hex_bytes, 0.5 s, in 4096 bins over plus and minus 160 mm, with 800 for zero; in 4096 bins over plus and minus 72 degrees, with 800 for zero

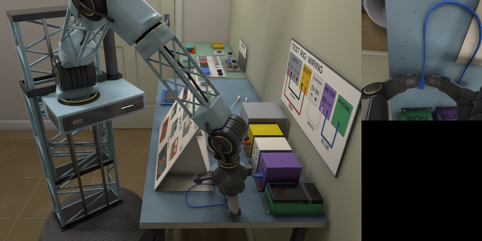R 152 677 687, 11 98 13, -11 -12 99, 10, tips 0 -17 158, 30 125 157, 0 17 162, -30 124 158. Base. Camera 683, 0 49 87, 100 -1 0

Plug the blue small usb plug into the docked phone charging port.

7CE81082884D81A7DBEB68007F47FF800800800800800800800800800800800800
